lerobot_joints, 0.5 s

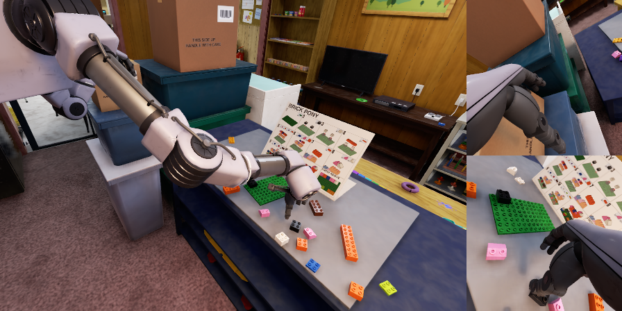R joints -2 54 65 86 -45 -50, 393 -638 68, 0 0 -100, 97 23 0, 58, tips 15 10 124, 24 83 125, 5 83 125, -11 40 65, -27 37 59. L joints 20 2 131 2 -114 1, 470 275 352, 0 0 -100, -100 0 0, 96, tips 15 12 123, 26 -105 124, 5 -106 125, -16 -106 122, -40 -102 103. Torso joints 700. Base. Camera -218 -749 642, 73 42 -53, 52 -85 5
{"right_j1.pos": -2.5, "right_j2.pos": 53.7, "right_j3.pos": 64.6, "right_j4.pos": 86.3, "right_j5.pos": -45.0, "right_j6.pos": -49.8, "right_grip.pos": 61, "right_thumb_x.pos": 14.8, "right_thumb_y.pos": 9.7, "right_thumb_z.pos": 123.9, "right_index_x.pos": 23.8, "right_index_y.pos": 83.3, "right_index_z.pos": 125.5, "right_middle_x.pos": 5.0, "right_middle_y.pos": 83.1, "right_middle_z.pos": 125.0, "right_ring_x.pos": -11.4, "right_ring_y.pos": 40.5, "right_ring_z.pos": 65.4, "right_little_x.pos": -27.0, "right_little_y.pos": 37.4, "right_little_z.pos": 59.4, "left_j1.pos": 20.5, "left_j2.pos": 1.6, "left_j3.pos": 130.7, "left_j4.pos": 1.7, "left_j5.pos": -114.1, "left_j6.pos": 1.2, "left_grip.pos": 100, "left_thumb_x.pos": 15.0, "left_thumb_y.pos": 12.0, "left_thumb_z.pos": 123.1, "left_index_x.pos": 25.9, "left_index_y.pos": -105.4, "left_index_z.pos": 124.4, "left_middle_x.pos": 5.0, "left_middle_y.pos": -106.2, "left_middle_z.pos": 125.3, "left_ring_x.pos": -16.1, "left_ring_y.pos": -106.3, "left_ring_z.pos": 121.7, "left_little_x.pos": -39.7, "left_little_y.pos": -102.0, "left_little_z.pos": 103.2, "t1.pos": 700.3, "forward.pos": 0.0, "left.pos": 0.0, "turn_left.pos": 0.0}

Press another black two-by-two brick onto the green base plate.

{"right_j1.pos": -3.7, "right_j2.pos": 55.1, "right_j3.pos": 59.8, "right_j4.pos": 88.2, "right_j5.pos": -39.7, "right_j6.pos": -45.8, "right_grip.pos": 61, "right_thumb_x.pos": 14.9, "right_thumb_y.pos": 9.5, "right_thumb_z.pos": 124.0, "right_index_x.pos": 23.9, "right_index_y.pos": 83.4, "right_index_z.pos": 125.5, "right_middle_x.pos": 5.0, "right_middle_y.pos": 83.3, "right_middle_z.pos": 125.0, "right_ring_x.pos": -11.5, "right_ring_y.pos": 40.6, "right_ring_z.pos": 65.4, "right_little_x.pos": -27.3, "right_little_y.pos": 37.5, "right_little_z.pos": 59.2, "left_j1.pos": 20.4, "left_j2.pos": 1.5, "left_j3.pos": 130.6, "left_j4.pos": 1.6, "left_j5.pos": -114.1, "left_j6.pos": 1.1, "left_grip.pos": 100, "left_thumb_x.pos": 15.0, "left_thumb_y.pos": 12.0, "left_thumb_z.pos": 123.1, "left_index_x.pos": 25.9, "left_index_y.pos": -105.4, "left_index_z.pos": 124.4, "left_middle_x.pos": 5.0, "left_middle_y.pos": -106.2, "left_middle_z.pos": 125.3, "left_ring_x.pos": -16.1, "left_ring_y.pos": -106.3, "left_ring_z.pos": 121.7, "left_little_x.pos": -39.7, "left_little_y.pos": -102.0, "left_little_z.pos": 103.2, "t1.pos": 700.3, "forward.pos": 0.0, "left.pos": 0.0, "turn_left.pos": 0.0}
